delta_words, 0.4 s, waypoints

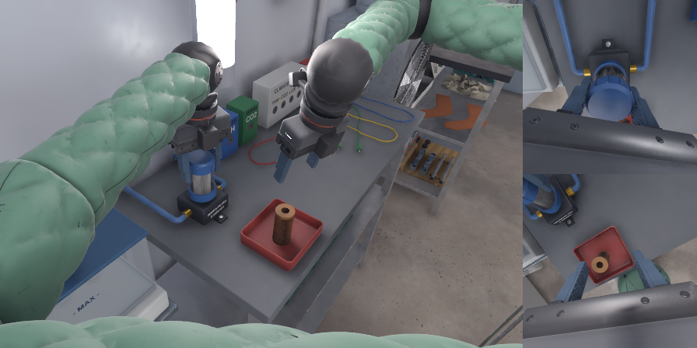R 87 400 507, -15 97 20, 80 0 60, 68. L -93 455 555, 0 100 -1, 80 0 60, 56. Base. Camera 562, 4 64 77, 100 -6 0

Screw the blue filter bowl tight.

R right 0 L right 1 cw 52 close 11 B500500500
